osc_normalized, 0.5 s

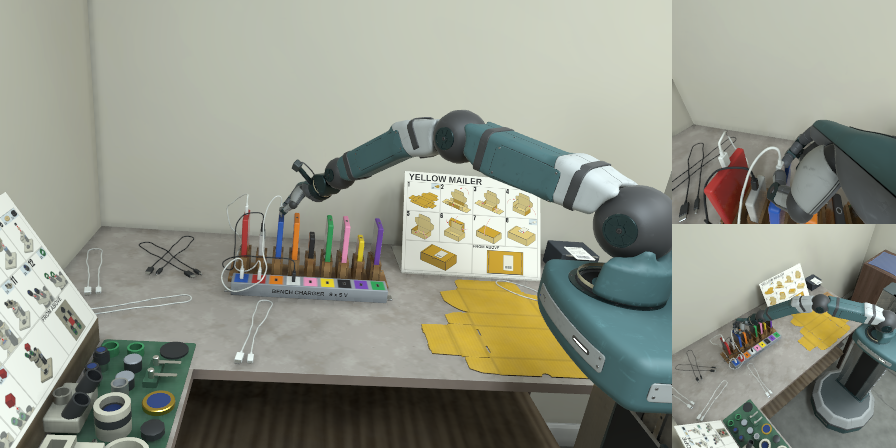R 595 -638 185, 65 -2 -76, -7 -100 -4, 2, tips 19 34 107, 18 57 109, 7 45 63. Base. Camera 563 747 707, -8 -93 -37, -99 5 10

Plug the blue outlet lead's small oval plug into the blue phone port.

[-0.019, -0.007, -0.004, -0.031, 0.056, 0.047, 1.00, 0.000, 0.000, 0.000, 0.000, 0.000, 0.000, 0.000, 0.000, 0.000, 0.000, 0.000, 0.000]
